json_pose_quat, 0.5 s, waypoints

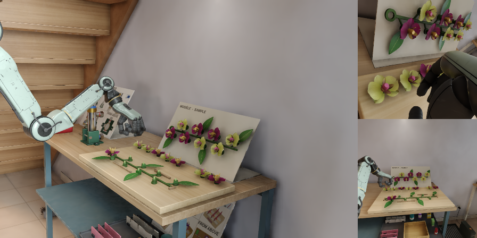R 623 204 91, 0 0 -100, 86 -50 0, 10, tips 22 35 129, 24 77 131, 8 52 89, -13 48 79. Camera 424 -1309 481, 26 95 -19, 96 -26 5
{"arm": {"position": [0.623, 0.204, 0.091], "rotation": [0.000, 0.867, 0.498, -0.003], "gripper": 0.010, "thumb": [0.022, 0.035, 0.129], "index": [0.024, 0.077, 0.131], "middle": [0.008, 0.052, 0.089], "ring": [-0.013, 0.048, 0.079]}}

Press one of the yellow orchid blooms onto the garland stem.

{"arm": {"position": [0.653, 0.244, 0.089], "rotation": [-0.001, 0.867, 0.499, 0.002], "gripper": 0.011, "ring": [-0.013, 0.049, 0.079]}}
